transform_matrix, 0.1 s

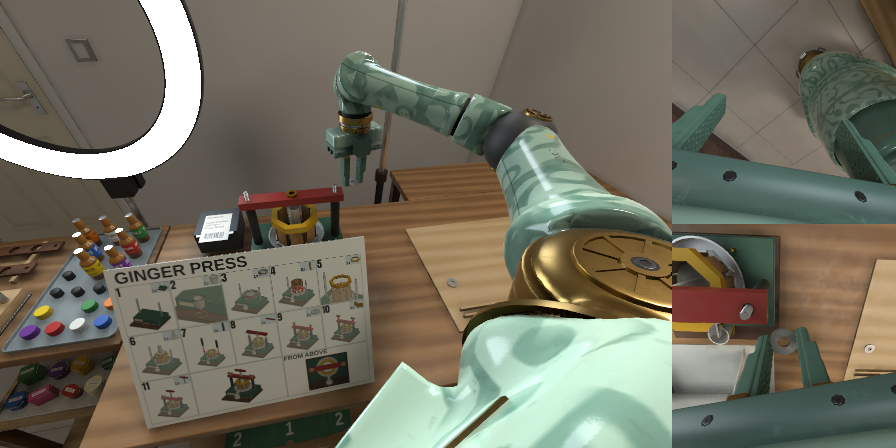R 471 -476 1079, -1 0 -100, -35 -94 0, 25. L 154 336 781, -1 0 -100, 0 -100 0, 110. Base. Head -45 41. Camera 111 -60 1423, 53 -53 -66, -71 -71 0
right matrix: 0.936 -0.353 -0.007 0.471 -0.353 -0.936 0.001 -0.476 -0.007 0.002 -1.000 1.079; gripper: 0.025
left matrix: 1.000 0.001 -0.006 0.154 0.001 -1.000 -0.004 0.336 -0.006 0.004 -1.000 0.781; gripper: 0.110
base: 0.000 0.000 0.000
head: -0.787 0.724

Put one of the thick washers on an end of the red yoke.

right matrix: 0.936 -0.353 -0.001 0.508 -0.353 -0.936 -0.007 -0.464 0.002 0.007 -1.000 1.091; gripper: 0.015
